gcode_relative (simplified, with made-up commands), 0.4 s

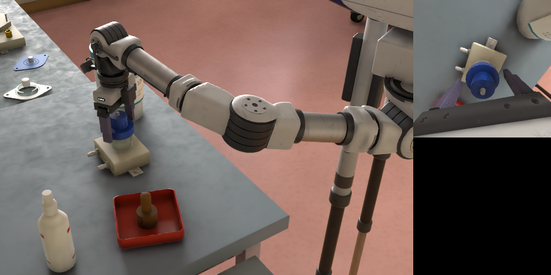R 527 -574 95, 0 0 -100, -97 -24 0, 92. Camera 1265 249 845, -64 -49 -59, -61 80 0

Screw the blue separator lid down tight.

G91 G1 X-0.1 Y-0.7 Z46.0
